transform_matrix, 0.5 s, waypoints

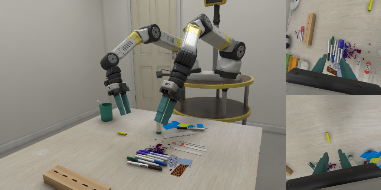R 794 -204 113, 11 38 -92, -99 2 -11, 33. L 888 41 142, 50 -17 -85, -85 6 -52, 44. Camera 1534 377 424, -82 -52 -24, -53 85 -5
right matrix: 0.025 -0.994 0.106 0.794 -0.926 0.017 0.377 -0.204 -0.377 -0.107 -0.920 0.113; gripper: 0.033
left matrix: -0.135 -0.853 0.505 0.888 -0.984 0.057 -0.168 0.041 0.115 -0.519 -0.847 0.142; gripper: 0.044

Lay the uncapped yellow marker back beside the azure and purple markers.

done
